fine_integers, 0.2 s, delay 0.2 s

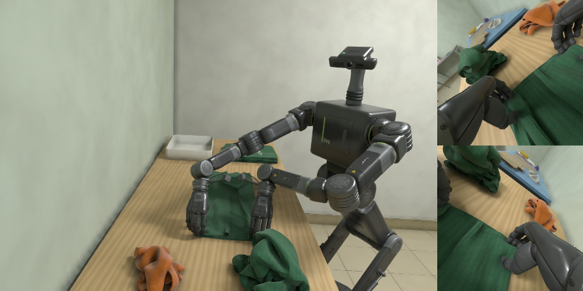R 644 -53 18, -4 6 -100, 56 83 2, 34, tips 16 24 124, 21 72 125, 4 74 125, -13 71 122, -28 73 109. L 476 44 19, 7 -2 -100, -64 -76 -3, 33, tips 15 -25 123, 21 -71 125, 4 -74 124, -13 -71 122, -28 -74 109. Base. Camera 1120 932 678, -45 -84 -29, -89 46 5
64355,-5310,1791,-9037,-29467,-651,3435,1577,2375,12375,2075,7211,12505,419,7410,12458,-1269,7102,12196,-2759,7345,10936,47602,4440,1946,-29463,10787,-1139,3285,1519,-2470,12350,2095,-7119,12506,391,-7391,12448,-1276,-7130,12196,-2791,-7364,10934,0,0,0

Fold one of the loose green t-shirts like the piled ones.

64386,-5294,1565,-9021,-29464,-652,1478,1627,3600,12112,2078,6403,12350,424,6796,12416,-1268,6561,12195,-2765,6769,10937,47616,4493,1682,-29462,10774,-1095,1434,1597,-3568,12153,2094,-6417,12388,391,-6845,12402,-1274,-6525,12193,-2797,-6742,10935,-5,11,0
